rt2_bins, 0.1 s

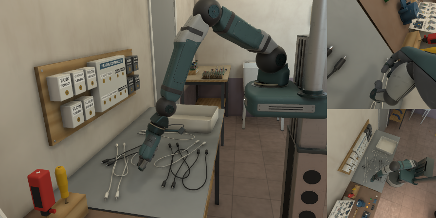R 508 312 89, 33 -33 -88, 22 94 -27, 12, tips 18 28 106, 18 66 107, 6 44 74. Base. Camera 173 1136 566, 28 -92 -28, -96 -28 -5

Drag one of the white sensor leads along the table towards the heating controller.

0 148 124 123 134 113 125 222 128 128 128 128 128 128 128 128 128 128 128 128
